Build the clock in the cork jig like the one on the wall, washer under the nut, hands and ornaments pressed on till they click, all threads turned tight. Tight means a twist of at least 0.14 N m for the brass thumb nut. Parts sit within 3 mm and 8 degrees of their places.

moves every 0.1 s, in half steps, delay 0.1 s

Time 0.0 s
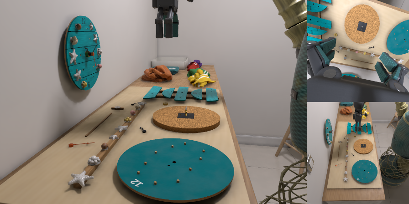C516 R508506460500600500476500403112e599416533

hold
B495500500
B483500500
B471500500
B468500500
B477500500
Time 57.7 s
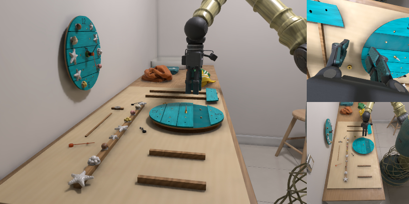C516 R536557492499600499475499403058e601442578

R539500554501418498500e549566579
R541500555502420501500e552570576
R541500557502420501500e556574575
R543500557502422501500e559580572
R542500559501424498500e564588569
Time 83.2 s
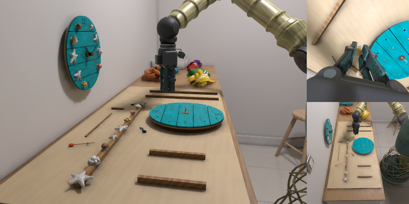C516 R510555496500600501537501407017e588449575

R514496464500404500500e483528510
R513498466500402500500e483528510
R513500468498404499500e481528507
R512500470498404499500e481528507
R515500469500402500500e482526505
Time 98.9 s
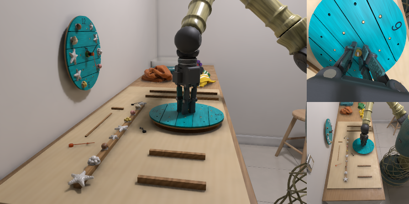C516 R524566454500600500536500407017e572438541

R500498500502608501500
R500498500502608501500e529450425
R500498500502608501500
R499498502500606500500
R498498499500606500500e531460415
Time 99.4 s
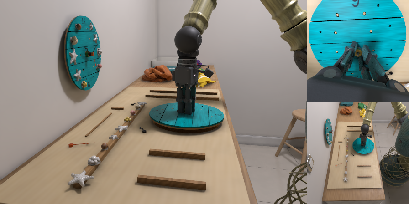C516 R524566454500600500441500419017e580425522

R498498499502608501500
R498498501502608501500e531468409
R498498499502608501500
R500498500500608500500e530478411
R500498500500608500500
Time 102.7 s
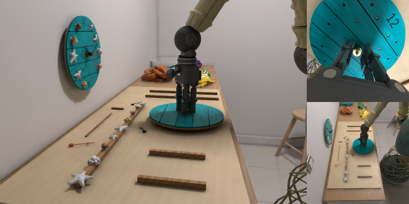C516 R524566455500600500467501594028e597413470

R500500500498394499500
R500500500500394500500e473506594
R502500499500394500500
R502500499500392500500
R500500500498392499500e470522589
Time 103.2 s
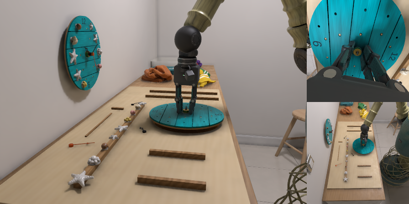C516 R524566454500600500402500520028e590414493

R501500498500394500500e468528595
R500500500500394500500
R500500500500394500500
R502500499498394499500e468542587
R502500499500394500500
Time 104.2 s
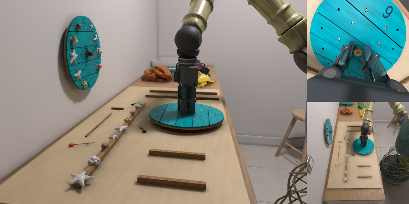C516 R524565454500600500523500403028e574435537

R501500498500394500500
R500500500500392500500e479552546
R502500499500392500500
R500500500500392500500e481552540
R501500498500392500500
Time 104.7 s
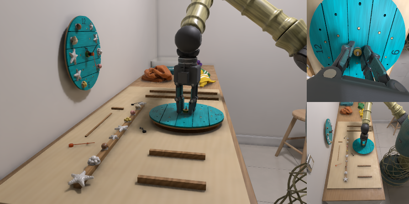C516 R524565454500600500591500458028e568449550

R501500498500392500500e483548531
R501500498500394500500
R500500500498394499500e487542525
R501498498498392499500e487540524
R502500499500392500500
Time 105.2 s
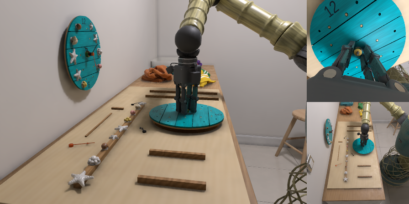C516 R524565454500600500579500561028e564461558

R502500501500392500500e489538518
R501498498500392500500
R500500500500392500500e491536518
R501500498500392500500
R501500498500392500500e492534514
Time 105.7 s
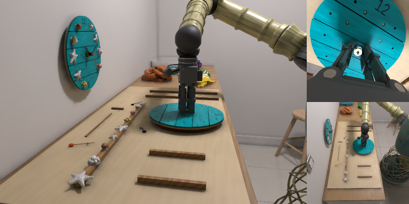C516 R524565454500600500491500600028e561470563

R500498500500394500500
R502500501498422499500
R501500498500462500500
hold
R500500500500500500487
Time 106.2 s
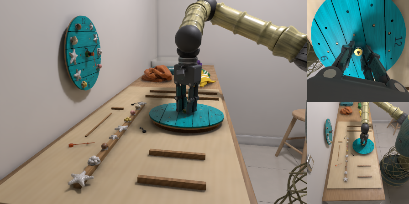C516 R524565454500600500425500566028e560476565

hold
hold
hold
hold
R501500498500500500497
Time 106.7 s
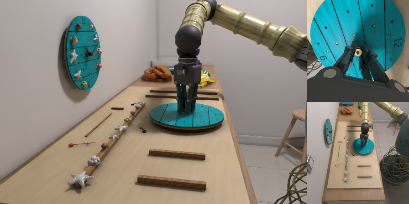C516 R524565455500600500425500566018e560476566

hold
hold
R502500499500508500500
R502500501500544500500e501494498
R502500501501584498500
R501500498501604498500e505474489
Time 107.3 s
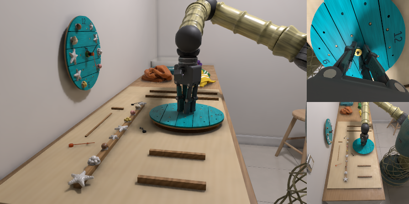C516 R524565454500600500441500580018e560475565

R501500498500608500500
R502500501500610500500e510470486
R502500499502608501500e508470486
R502500499502608501500
R502500499500608500500e510464480
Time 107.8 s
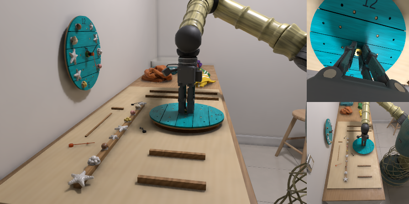C516 R524565454500600500536500593018e562467562

R502500501501608498500
R500500500501608498500e510464478
R502500499502608501500
R502500499500608500500e513460475
R500500500500606500500
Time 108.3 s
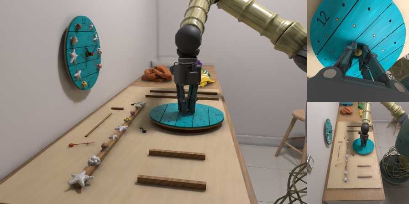C516 R524565454500600500598500520017e565457556

R500500500501608498500e515458469
R502500499502608499500
R502500499502608501500e519452460
R502500501500606500500
R502500501500608500500e521450454
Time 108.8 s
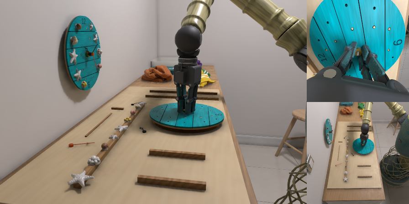C516 R524565454500600500570500429017e570445547

R500498500502608499500
R501498498502608499500e525448438
R501498498500608500500
R500498500500608500500e529448429
R500498500502606501500e529450425
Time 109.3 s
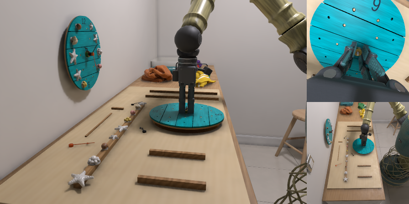C516 R524565454500600499477499403017e576431532

R501498498502608501500
R502498501500608500500e531456415
R500498500500608500500
R500498500500606500500e532468413
R500498500502606501500
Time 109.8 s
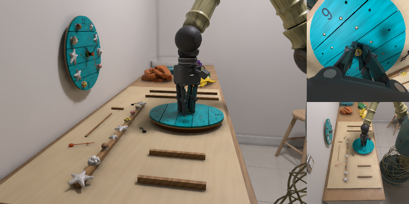C516 R524565454500600499406500467017e584419510

R500496500502606499500e530478413
R500498500500608500500
R500498500500608500500e529486415
R500498500500606500500
R500498500502606501500e528494412
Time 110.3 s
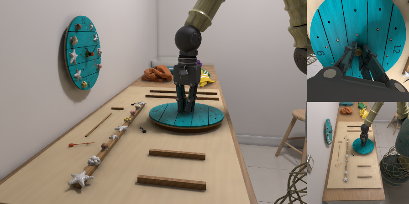C516 R524565454500600499421500561017e592413487

R500498500502600501500
R500498500500562500500
R500498500500522500500
hold
hold
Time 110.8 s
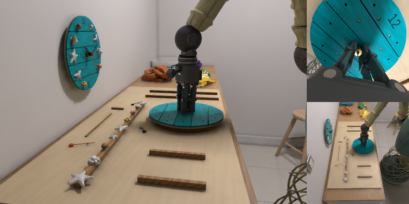C516 R524565454500600500468500595017e597413471

R501500498500498500510
hold
hold
R502498501
R502498501500492500500
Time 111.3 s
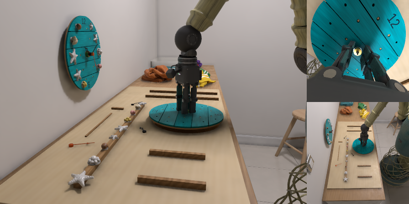C516 R524565454500600500467500594027e597413471

R500500500500456500500
R500502500500416500500e480500567
R500502500500396500500e473502586
R502500501500392500500
R501498498500394500500e472510590
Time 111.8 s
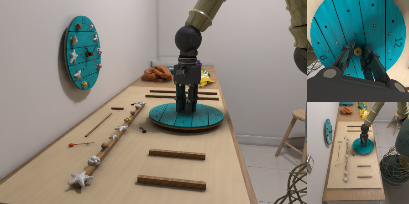C516 R524565454500600500418500558027e593413483

R501500498500394500500
R500502500500394500500e469522593
R502500501500392500500
R501500498498394499500
R501500498498394499500e467538591
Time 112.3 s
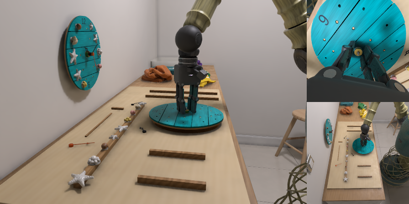C516 R524565454500600500407500462027e586417506

R500500500500394500500e467544591
R500500500500394500500
R502500499500394500500e468550579
R501500498500392500500
R500502500500392500500e471554569
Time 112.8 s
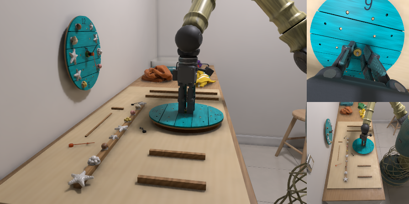C516 R524565454500600500481500402027e577429529

R500500500500394500500
R502500499498394499500e476554560
R501500498498392499500e475556555
R500502500500392500500e477554548
R500500500500394500500
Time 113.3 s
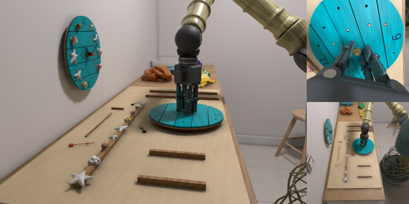C516 R524565454500600500573500431027e570443546

R502500499500394500500e482548537
R501498498500392500500
R500500500500392500500e483546533
R501500498498392499500
R501500498498392499500e486544527
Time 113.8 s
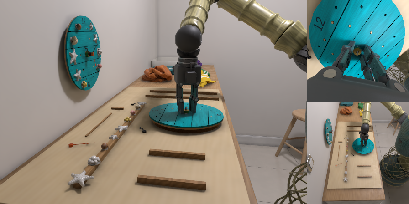C516 R524565454500600500597500524027e565456555

R501500498500392500500
R501502498500394500500e488538520
R501500498500392500500
R500500500498392499500e490538520
R500500500498400499500
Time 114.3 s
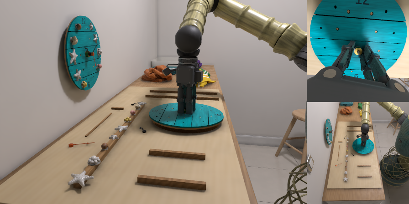C516 R524565454500600500542500591027e562466561

R500500500500438500500
R501500498500476500500
hold
R502500501500500500485
hold
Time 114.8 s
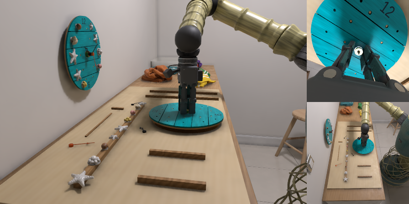C516 R524565454500600500494500600027e561470563

hold
hold
hold
hold
R501498498500544500500e503492497
R501498498500588500500
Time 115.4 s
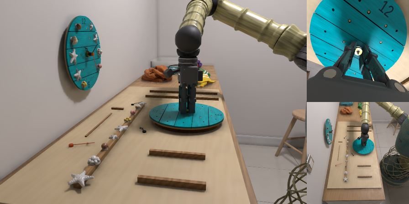C516 R524565454500600500498500600019e561470563

R501498498502604501500e508470486
R500498500502604501500
R500500500500604500500e509466482
R500498500500606500500
R500498500502606501500e511462476
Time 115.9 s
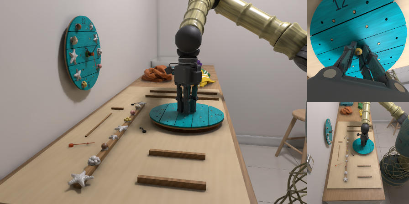C516 R524565454500600499581500559019e564462560

R500498500502604499500
R500500500501604498500e514460473
R502498501502604501500e515458469
R502498501502606501500
R502498501501606498500e517452461
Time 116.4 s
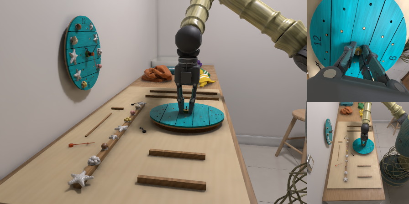C516 R524565454499600500594501466019e567452553

R502498499501604498500e517454459
R504498499502604499500
R504498499501606498500e520450449
R504498499501606498500e522452450
R504498499501604498500
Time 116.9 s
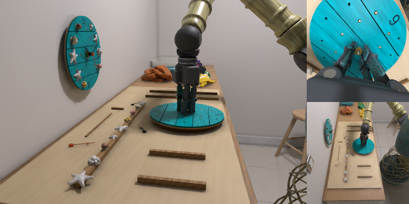C516 R524565454499600500534500406019e572438541

R504498499501604498500e525452436
R505498497500606500500
R505498497500602500500e528454427
R503498497501588498500
R502498499501574498500e519472443
